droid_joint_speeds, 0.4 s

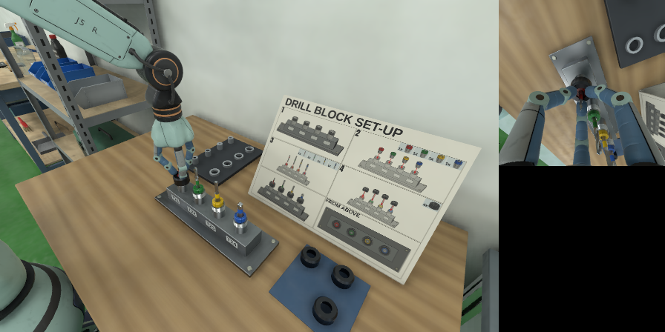R joints 11 1 118 2 52 40, 358 -72 114, 0 0 -100, 62 -79 0, 16, tips 0 -17 146, 14 6 146, -14 8 146. Torso joints 226. Base. Camera 107 -513 481, 62 51 -59, 65 -76 1

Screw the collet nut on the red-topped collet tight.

[0.01, 0.00, 0.01, 0.01, -0.01, 2.04, 0.83, 0.000, 0.000, 0.000, 0.003, 0.005, 0.001, -0.002, 0.002, 0.001, 0.000, 0.000, 0.000, 0.000]
